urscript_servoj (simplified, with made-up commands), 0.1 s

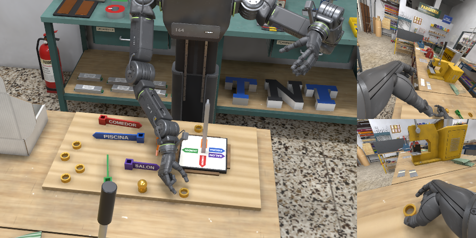R joints 38 2 -42 54 -6 -32 98, 687 6 54, 39 62 -68, 85 -53 0, 37, tips 13 5 104, 13 73 106, 5 36 63, -8 34 56, -17 33 50. L joints 53 66 -15 103 89 -68 63, 545 302 496, 24 -80 -55, -96 -28 0, 81, tips 13 10 103, 18 -89 104, 3 -89 105, -11 -90 102, -24 -88 86. Torso joints 850. Base. Camera 1658 74 1154, -77 -6 -64, -11 99 3
right: servoj([0.6668, 0.0284, -0.7252, 0.9361, -0.1015, -0.5547, 1.7181])
right: rq_move(139)
right: set_thumb([0.013, 0.005, 0.104])
right: set_index([0.013, 0.073, 0.106])
right: set_middle([0.005, 0.036, 0.063])
right: set_ring([-0.008, 0.034, 0.056])
right: set_little([-0.017, 0.033, 0.050])
left: servoj([0.9272, 1.1435, -0.2643, 1.8027, 1.5491, -1.1909, 1.1034])
left: rq_move(0)
left: set_thumb([0.013, 0.010, 0.103])
left: set_index([0.018, -0.089, 0.104])
left: set_middle([0.003, -0.089, 0.105])
left: set_ring([-0.011, -0.090, 0.102])
left: set_little([-0.024, -0.088, 0.086])
set_torso([0.850])
set_base([0.000, 0.000, 0.0000])

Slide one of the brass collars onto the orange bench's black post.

right: servoj([0.6675, 0.0249, -0.7246, 0.9272, -0.1053, -0.5489, 1.7205])
right: set_thumb([0.013, 0.006, 0.104])
left: servoj([0.9279, 1.1438, -0.2641, 1.8037, 1.5493, -1.1915, 1.1042])
set_base([0.000, 0.000, 0.0001])
